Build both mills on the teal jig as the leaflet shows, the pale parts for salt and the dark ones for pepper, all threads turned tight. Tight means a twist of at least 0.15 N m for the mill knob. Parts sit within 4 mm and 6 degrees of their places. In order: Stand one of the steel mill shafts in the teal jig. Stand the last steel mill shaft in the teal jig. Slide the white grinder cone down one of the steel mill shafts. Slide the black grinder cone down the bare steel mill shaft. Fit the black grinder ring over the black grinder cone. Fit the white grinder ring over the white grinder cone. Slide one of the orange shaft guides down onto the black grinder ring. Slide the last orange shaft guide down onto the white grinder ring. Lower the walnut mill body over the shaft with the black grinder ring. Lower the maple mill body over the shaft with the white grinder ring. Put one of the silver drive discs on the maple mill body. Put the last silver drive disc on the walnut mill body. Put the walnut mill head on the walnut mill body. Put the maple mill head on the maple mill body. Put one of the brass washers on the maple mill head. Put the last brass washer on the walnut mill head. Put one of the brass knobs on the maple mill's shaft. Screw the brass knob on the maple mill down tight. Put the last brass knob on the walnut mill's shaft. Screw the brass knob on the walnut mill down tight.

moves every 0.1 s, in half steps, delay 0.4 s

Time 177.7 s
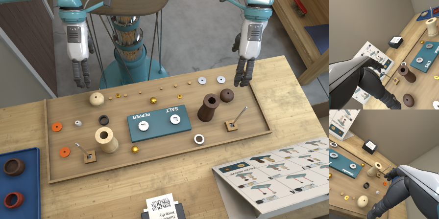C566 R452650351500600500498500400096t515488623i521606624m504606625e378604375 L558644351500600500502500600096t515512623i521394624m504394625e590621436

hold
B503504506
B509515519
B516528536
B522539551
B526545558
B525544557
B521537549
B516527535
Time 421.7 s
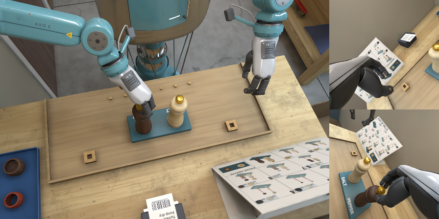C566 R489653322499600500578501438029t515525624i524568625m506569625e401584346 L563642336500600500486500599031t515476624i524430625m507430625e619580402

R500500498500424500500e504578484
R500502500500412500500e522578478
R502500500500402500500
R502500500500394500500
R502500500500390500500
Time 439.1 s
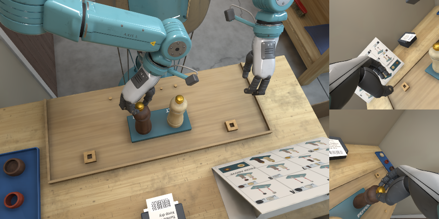C566 R489653322501600500413501450017t515530624i524561625m506562625e445579337 L563642336500600500486500599031t515476624i524430625m507430625e619580402

hold
Rt503516495
R500498500500498500500t501508498i499496499m500496499
R498498500500496500500t500499500i500501500m500501500
R498498500500492500500
R500498500500480500500t500499500i500501500m500502500
R500500500500450500500t500498500i500502500m500502500
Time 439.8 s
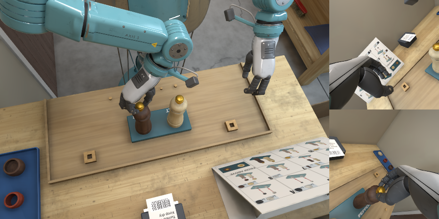C566 R489653322500600500413501451017t515530624i524561625m506562625e445579337 L563642336500600500486500599031t515476624i524430625m507430625e619580402

R498500500500418500500t500497500i500503500m500503500e453480505
R498500500500404500500t500495500i500505500m500504500
R498500501500400500500t500497500e423484511
R498500501500400500500t500499500
R500498500500400498500e405498520
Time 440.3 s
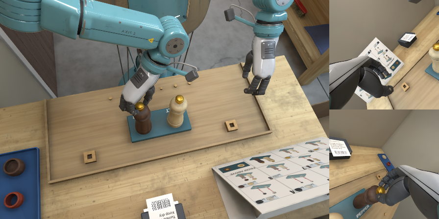C566 R489653322500600501430501429022t515527624i524564626m506565626e439576338 L563642336500600500486500599031t515476624i524430625m507430625e619580402

R498500500500400498500
R499500498500400500500m501500500e409506530
R499500498500402500500
R500500498502406500500
R500500498500420500500e477480519
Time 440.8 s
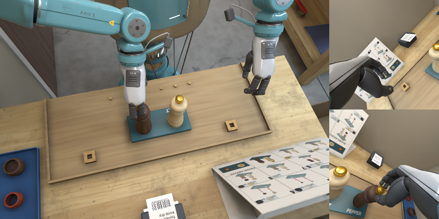C566 R489653322500600501514501401029t515524624i524569626m506569626e416575342 L563642336500600500486500599031t515476624i524430625m507430625e619580402

R500500498500436498500
R500498498500446500500
R500500498500448500500e492516498
R500500498498444500500e473562492
R500500500500440500500e475586486
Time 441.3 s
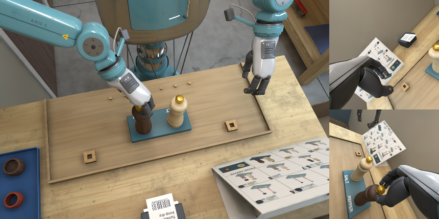C566 R489653322499600501582501443029t515524624i524569626m507569626e405572348 L563642336500600500486500599031t515476624i524430625m507430625e619580402

R500500500500436500500e487586485 Le500500500
R500500500500424500500e509578480
R500502500500410500500
R502500499500402500500
R502500499500398500500e576520467
